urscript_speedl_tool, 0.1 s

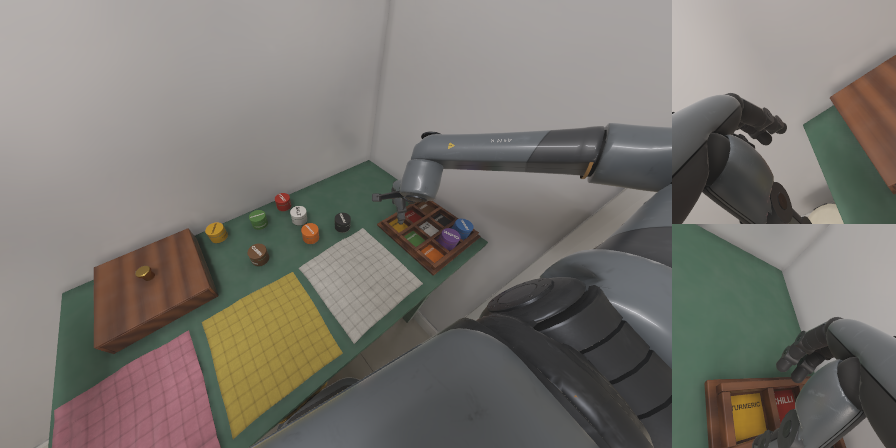R 191 477 477, 14 99 3, 8 -4 100, 63, tips 17 6 124, 27 86 125, 6 87 125, -13 40 67. L -555 319 64, 1 100 0, 66 0 -75, 96, tips 17 13 122, 29 -106 123, 6 -107 125, -18 -107 121. Base. Head -26 49. Camera 1378, 0 75 66, 100 0 0

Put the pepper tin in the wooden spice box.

speedl(in_tool([0.157, 0.004, -0.022, 0.00, 0.00, -0.18]), a=5) # right
rq_move(86) # right
set_thumb([0.000, 0.000, 0.000]) # right
set_index([0.000, 0.000, 0.000]) # right
set_middle([0.000, 0.000, 0.000]) # right
set_ring([0.000, 0.000, 0.000]) # right
speedl(in_tool([0.000, 0.000, 0.000, 0.00, 0.00, 0.00]), a=5) # left
rq_move(0) # left
set_thumb([0.000, 0.000, 0.000]) # left
set_index([0.000, 0.000, 0.000]) # left
set_middle([0.000, 0.000, 0.000]) # left
set_ring([0.000, 0.000, 0.000]) # left
set_base([0.000, 0.000, 0.00])
set_head([0.00, 0.00])
